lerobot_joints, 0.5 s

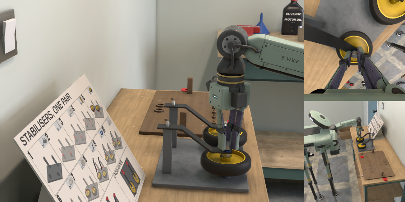R joints -88 105 75 97 73 102 48, 619 299 104, 0 0 -100, -88 -48 0, 16. Torso joints 580. Base. Camera 785 1391 551, 2 -95 -30, -100 -2 0
{"j1.pos": -88.2, "j2.pos": 105.4, "j3.pos": 75.0, "j4.pos": 97.2, "j5.pos": 72.5, "j6.pos": 102.3, "j7.pos": 48.2, "grip.pos": 13, "t1.pos": 579.9, "forward.pos": 0.0, "left.pos": 0.0, "turn_left.pos": 0.0}

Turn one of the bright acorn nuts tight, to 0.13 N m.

{"j1.pos": -88.0, "j2.pos": 105.0, "j3.pos": 74.7, "j4.pos": 96.8, "j5.pos": 72.3, "j6.pos": 102.8, "j7.pos": 110.4, "grip.pos": 6, "t1.pos": 580.4, "forward.pos": -0.1, "left.pos": 0.0, "turn_left.pos": 0.0}
